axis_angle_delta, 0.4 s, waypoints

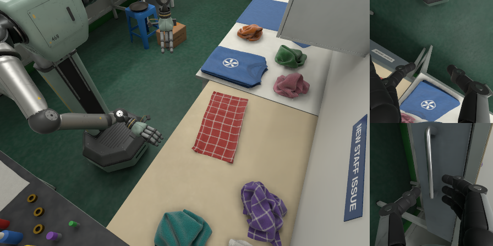R 610 -103 703, 90 -2 -43, 43 2 90, 40, tips 0 -30 145, 23 28 146, 0 28 146, -23 28 146. L 434 353 960, 4 -8 -100, -50 86 -8, 60, tips 0 39 145, 23 -103 129, 0 -38 146, -23 -103 129. Base. Camera 1029 -470 1592, -32 50 -81, 87 48 -4

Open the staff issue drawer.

right position: 4.8 0.0 -2.1; rotation: 0.65 0.66 0.38 0.1; gripper: 4.0; thumb: 0.0 0.0 -0.1; index: 0.0 0.0 0.0; middle: 0.0 0.0 0.0; ring: 0.0 0.0 0.0
left position: 0.0 0.0 0.0; rotation: 1.00 0.04 -0.02 0.1; gripper: 6.0; thumb: 0.0 0.0 0.0; index: 0.0 0.0 0.0; middle: 0.0 0.0 0.0; ring: 0.0 0.1 0.0
base: 0.0 0.0 0.0
